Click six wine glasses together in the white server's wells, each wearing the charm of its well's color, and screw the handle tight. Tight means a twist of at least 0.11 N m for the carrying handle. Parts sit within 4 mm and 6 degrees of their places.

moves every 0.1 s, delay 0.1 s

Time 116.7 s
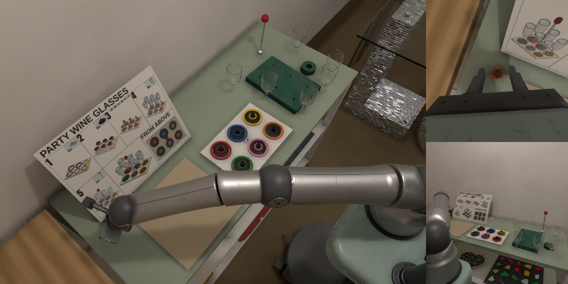C558 R416743320458590510524500597046e530672323

R500510500
R500507500500499500500
hold
hold
R500500500500500500475
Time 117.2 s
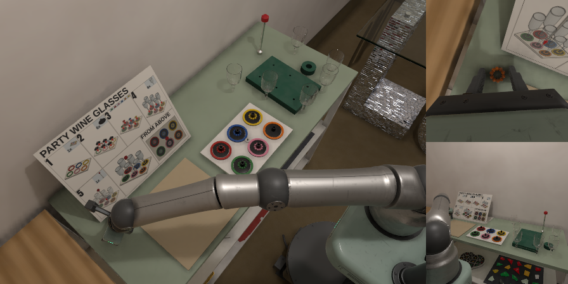C558 R416747320457590510523500597046e529676323

hold
hold
hold
hold
hold
R502490501500501500500
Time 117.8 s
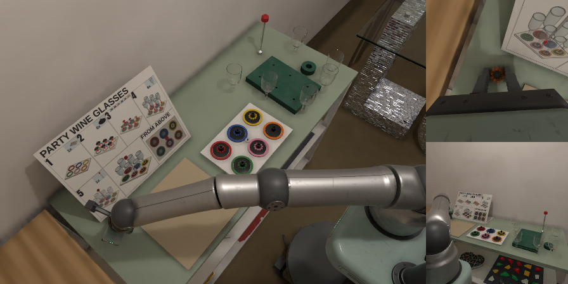C558 R416747320457590510523500597030e529676323

R505479503
R514473510500502500500
R525475518500503500500e515439515
R535478524500504500500e520437518
R541484527500505499500
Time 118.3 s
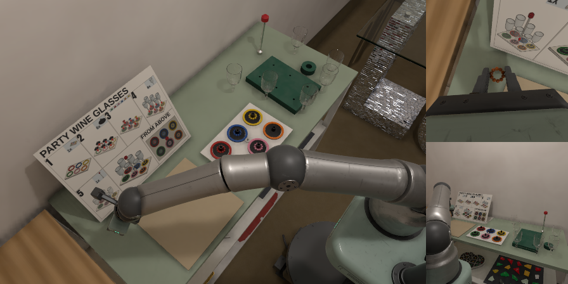C558 R424736326457589512527500596030e533656326

R544489529500506499500
R544492529500506499500
R544495530500506499500
R544496530500506499500
R544497530500506499500
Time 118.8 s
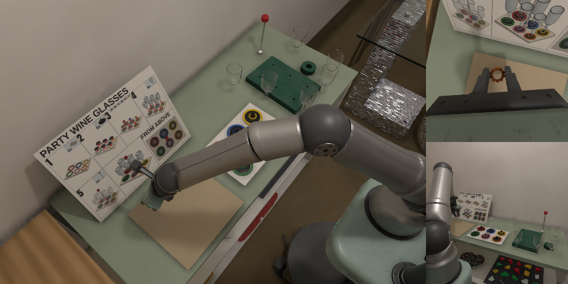C558 R448731342459590516537500593030e546629333

R544498531500506499500
R544499530500506500500
R544499530500506500500
R544499530500507499500
R544500530500507499500
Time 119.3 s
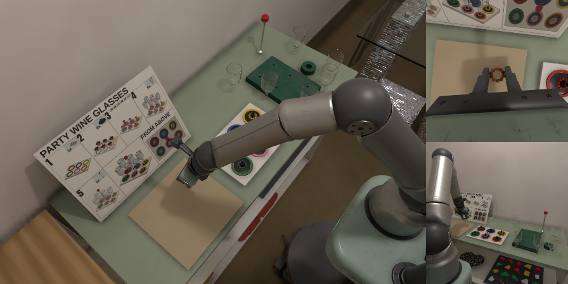C558 R473729360461590521548500588030e559615336

R544501530500506500500
R544501530500506500500
R543502530500507499500
R543502530500507499500
R544502530500506500500
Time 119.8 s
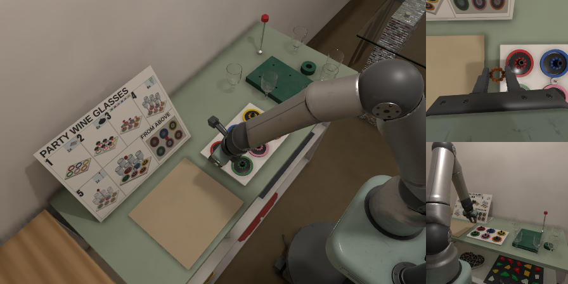C558 R497730377464590526559500581030e569607339

R544502529500506500500
R544503530500506499500
R544503530500506499500
R544503530500506500500
R544504530500505500500
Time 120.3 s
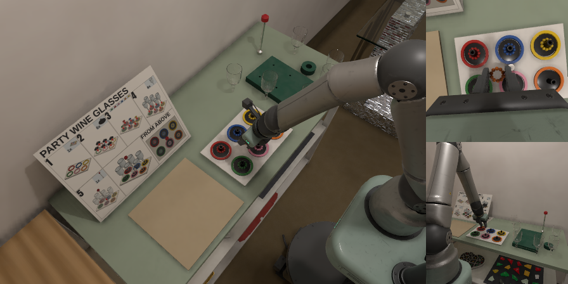C558 R522731394468590530568500574030e578602345

R543504530500505500500
R543503530500505500500
R538503526500504499500
R530504520500503499500
R518502512
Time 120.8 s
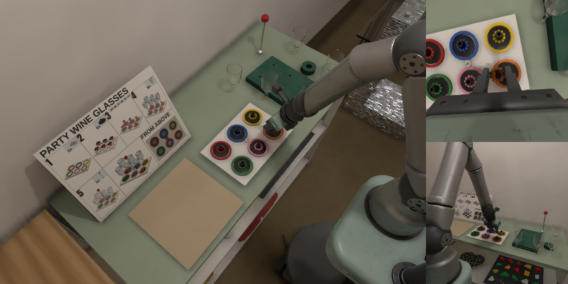C558 R545733410471590532574500567030e587601356

hold
hold
hold
R500506500e490504499
R499512500
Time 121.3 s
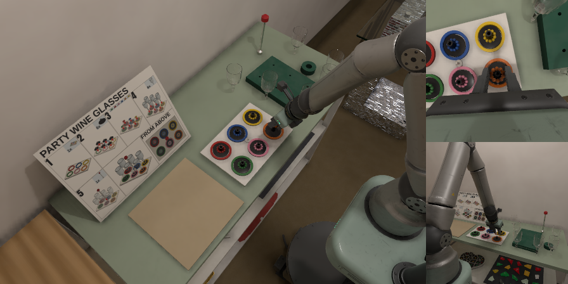C558 R548734412471590533574500567030e589601358

R499513501
R501511501
R500511500
R500512500
R500509500
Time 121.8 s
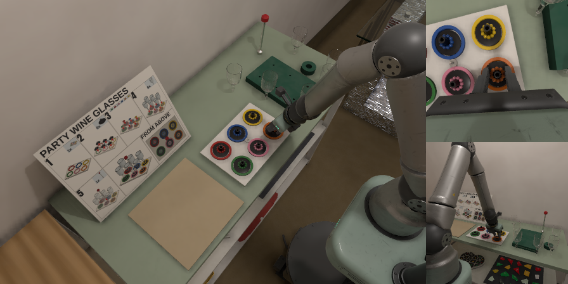C558 R548741412471590532574500567030e581605359

R500506500500500501512
hold
hold
hold
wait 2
R500486500
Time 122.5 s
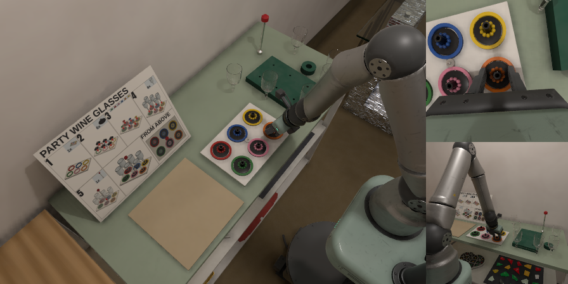C558 R548743412470590532574500567042e579607360

R500473501500500499534
R501472505499500499500
R499476510498500499500
R499477512498500498500
R500476515498500498500
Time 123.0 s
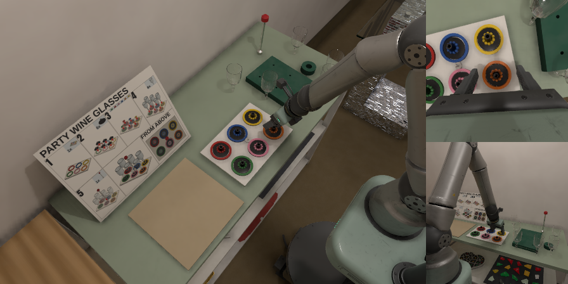C558 R547732414472591531574500567076e594600361

R499476523498500498500e533499516
R498475530497500498500e525502515
R496476535496500497500
R497479542496500497500
R497483546496500497500
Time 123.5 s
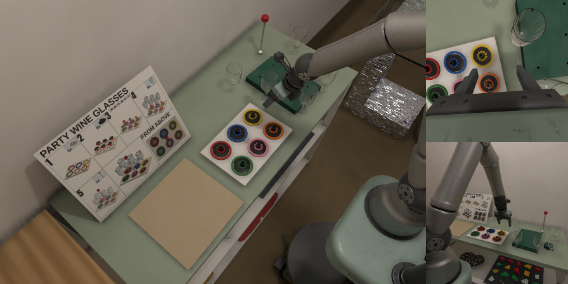C558 R547718428476593527575500567076e610600370

R497487547496500497500
R497496541497500497500
R498506531498500498500
R499507517
hold
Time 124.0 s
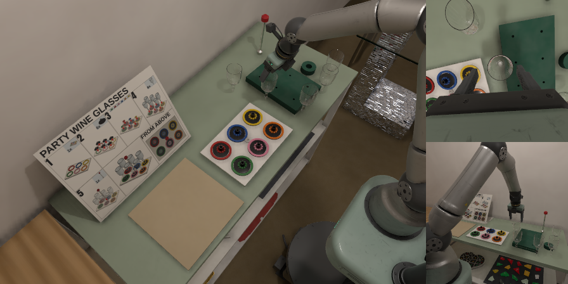C558 R545713451482596520574500567076e611610385

hold
hold
R500508500
R499516500
R499519500
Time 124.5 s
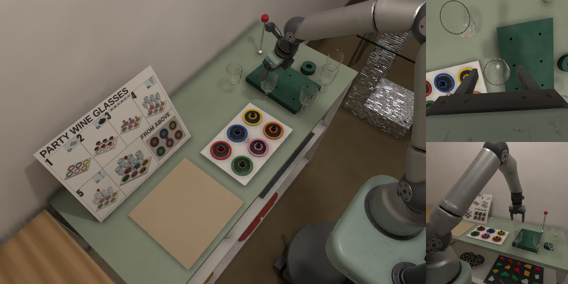C558 R545715452482596521574500567076e611611387

R500517500
R501514500
R500512500
R499507500
R500504500
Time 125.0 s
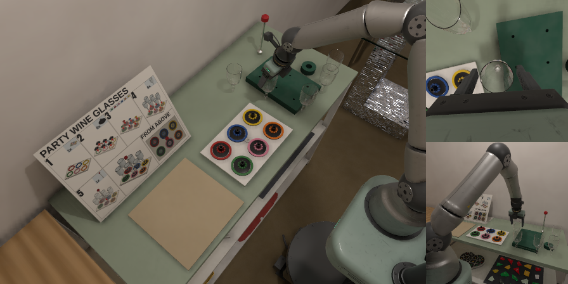C558 R545724452482596520574500567076e608614390

hold
hold
R500500500500500500462
hold
hold
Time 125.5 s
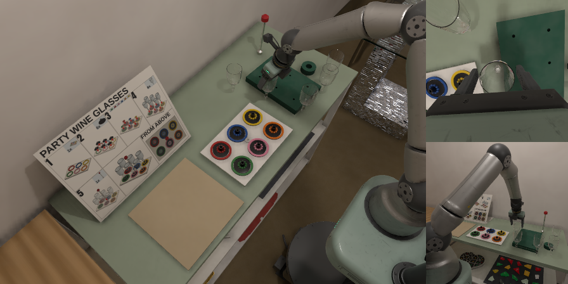C558 R545725452482596521574500567062e608614390

hold
hold
hold
R500488500
R498476498
R491469488500498500500
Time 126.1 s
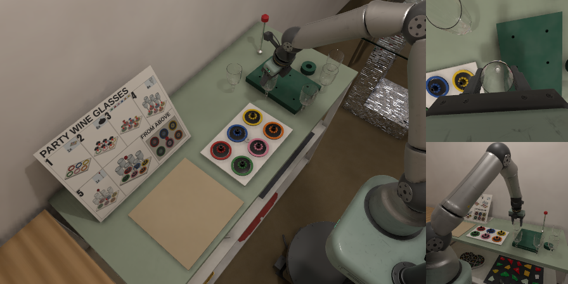C558 R545722452482596521574500567054e609614389

R482470476500495500500
R475477466500494500500e497487482
R469486459500493500500
R467493457500492500500
R467496456500492500500
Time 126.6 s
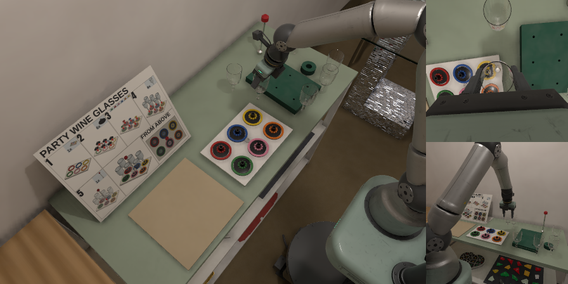C558 R532709435479596519567500574054e608606380

R467498456499492500500
R467499456499492500500
R467500456500492500500
R467502456500492500500e484501493
R467504456500492500500
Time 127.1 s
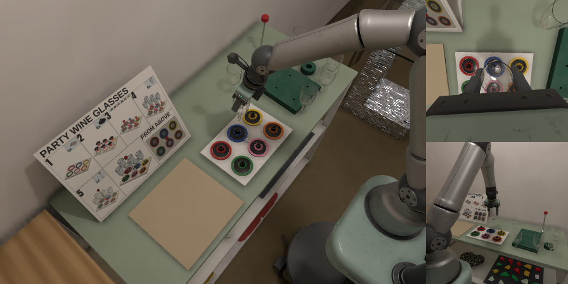C558 R514709410477596515555500584054e599604372

R468504458500493500500
R473504463500494500500
R479504472500496501500
R489502485499498501500
R496501495
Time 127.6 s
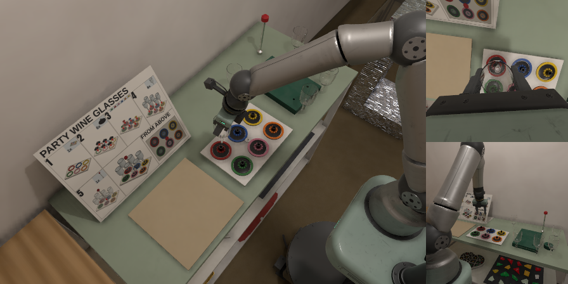C558 R499711390475596513545500589054e589605368

R500500500
hold
R500501500
R500507501
R501512501
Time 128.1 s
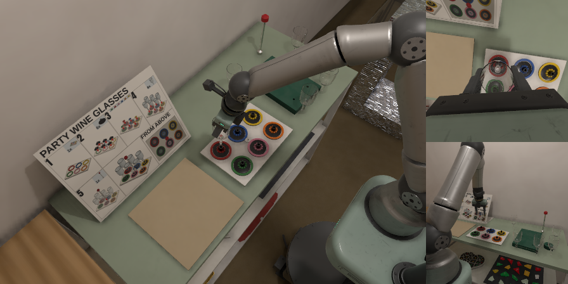C558 R499712390475596512545501589054e588606368

R501511501
R500508500
R500507500
R500508500
R500507500
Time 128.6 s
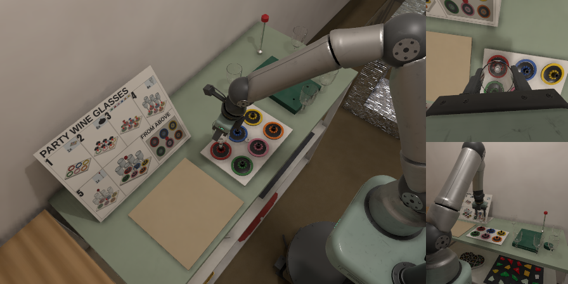C558 R499717390475596512545500589054e586607369

R500507500
R501507500
R500508500
R500511500
R500513500500500499500
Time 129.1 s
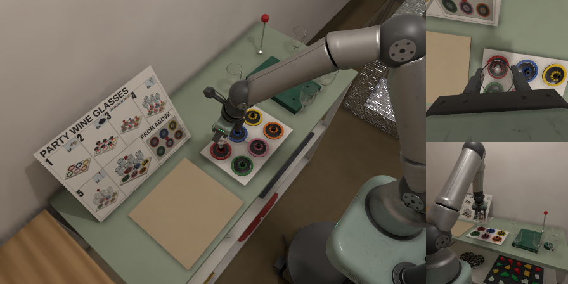C558 R499719390474596513545500589054e585608370

R501513500
R501512500
R502507500
R502501500
R501498500
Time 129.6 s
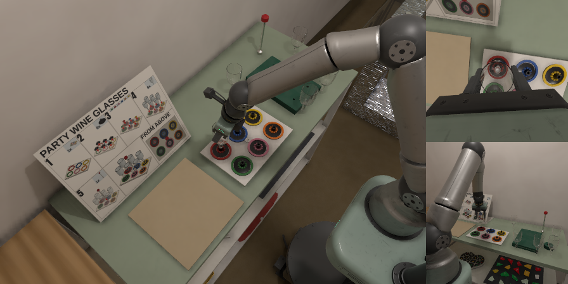C558 R499719390474596513545500589054e585608369

R500495500
R500495500
hold
hold
hold
R499502500
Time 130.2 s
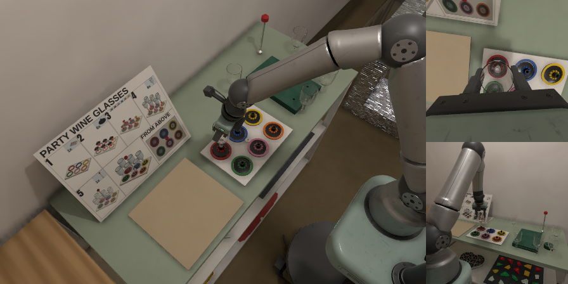C558 R499718390475596512545500589054e585608369

R499505499
hold
R500502500500500500518
hold
hold
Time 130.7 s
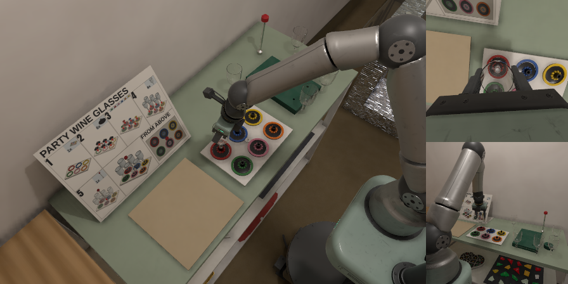C558 R499719390475596512545500589070e585608369

hold
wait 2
R500487500e507496500
R500473501e513492497
R502463507500501500500e516490495
R503461514500503500504e517491496
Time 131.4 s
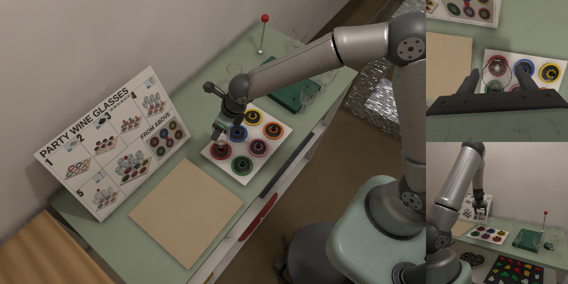C558 R499711391475596512545500589072e588606369

R506469528500504500500
R507481540500504500500
R508491547500504500500
R509497548500504500500
R509502548500505500500
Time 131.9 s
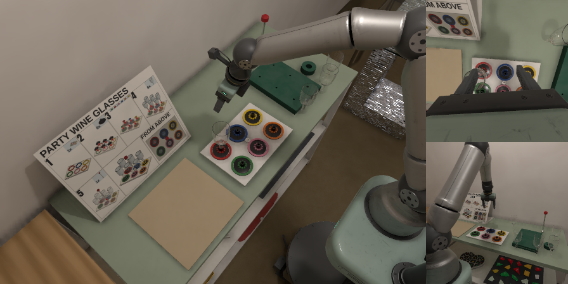C558 R503699410476596514552500586076e594605372

R509505548500505500500
R510508548500505500500
R510510548500505500500
R509512547501505500500
R509513547501505500500
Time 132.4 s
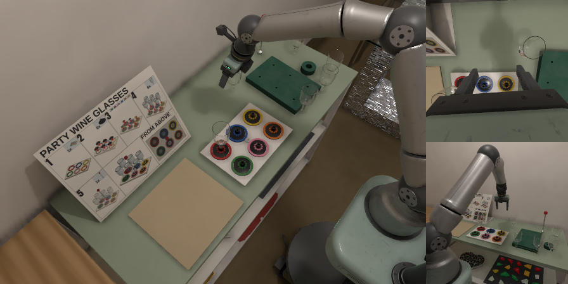C558 R508703437478596516560500580076e594613383

R509515546500505500500e499524525
R508518543500504500500
R506519534501503500500
R504517522501502500500
R502510511
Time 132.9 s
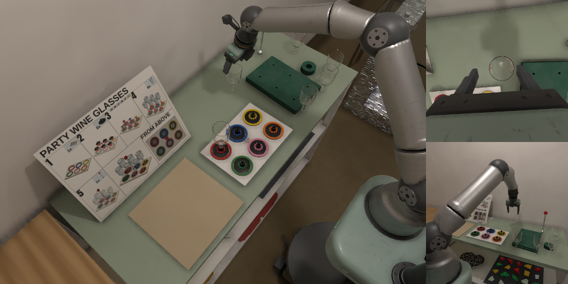C558 R512712459480596518565500576076e592626396

hold
R500500500
hold
R500501500
R500508500
R500516500
